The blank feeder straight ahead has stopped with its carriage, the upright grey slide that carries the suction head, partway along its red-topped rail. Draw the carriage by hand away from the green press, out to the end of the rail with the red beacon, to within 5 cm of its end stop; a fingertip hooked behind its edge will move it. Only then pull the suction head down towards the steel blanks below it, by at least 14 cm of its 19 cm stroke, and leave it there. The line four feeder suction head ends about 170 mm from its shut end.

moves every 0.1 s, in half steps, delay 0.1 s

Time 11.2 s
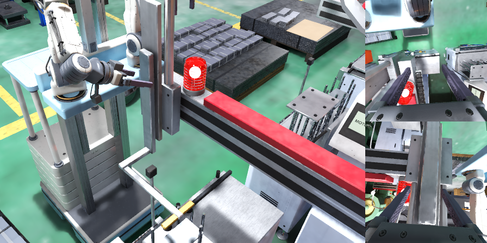C540 R472651484562550561430500571080e403590506 L505619549500600500571500571080e455588592

R529498535
R520498524
R511500513
hold
hold
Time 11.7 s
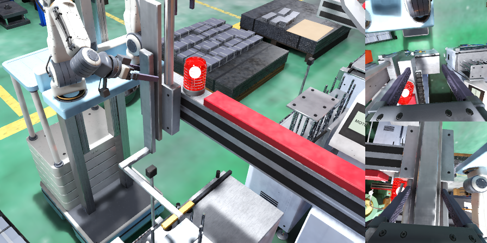C540 R476650490561550561430500571080e403589509 L505619549500600500571500571080e455588592

hold
R500500500500500500460
R500500500500500500460
R500500500500500500460
R501500498500500500490
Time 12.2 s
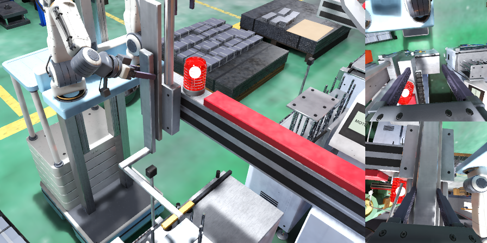C540 R476651490561550561429500571049e403589509 L505619549500600500571500571080e455588592

R500502500500500500490
R499514502500500500490
R498534503
R498568503
R498600503499500502500
R498626503
R498640503
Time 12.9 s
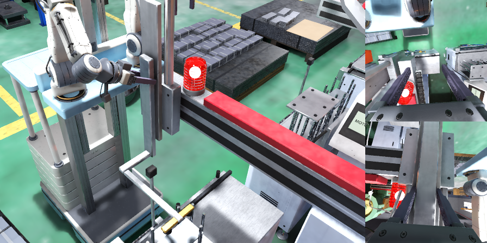C540 R476660490562549562429500571050e406591504 L505619549500600500571500571080e455588592

R498640503
R496628502
R496606502
R496584502
R498564503
